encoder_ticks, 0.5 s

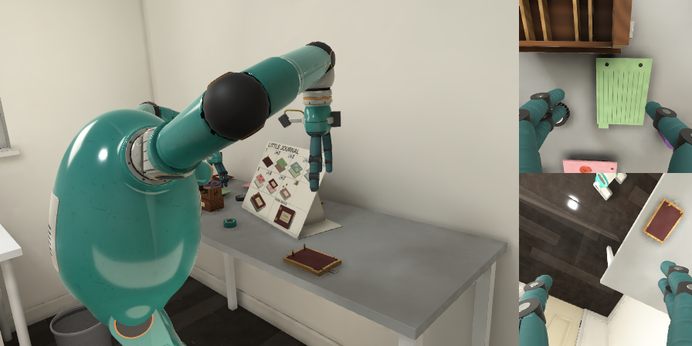R joints 89 110 -57 121 117 -99 -9, 311 -384 325, 1 0 -100, 68 73 1, 126, tips 0 -75 146, 12 74 147, -12 74 147. L joints 70 90 -84 71 -70 68 96, 425 590 79, -1 -4 -100, -23 97 -3, 98, tips 0 58 145, 12 -57 147, -12 -57 147. Torso joints 479. Base. Camera -166 -1067 539, 43 87 -24, 89 -45 -6
3059,3294,1399,3426,3379,921,1940,126,0,-75,146,12,74,147,-12,74,147,2845,3075,1092,2855,1248,2827,3138,98,0,58,145,12,-57,147,-12,-57,147,479,0,0,2048

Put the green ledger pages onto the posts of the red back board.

3059,3293,1399,3426,3379,921,1941,126,0,-75,146,12,74,147,-12,74,147,2819,3072,1089,2831,1262,2806,3127,98,0,58,145,12,-57,146,-12,-57,146,479,0,0,2048
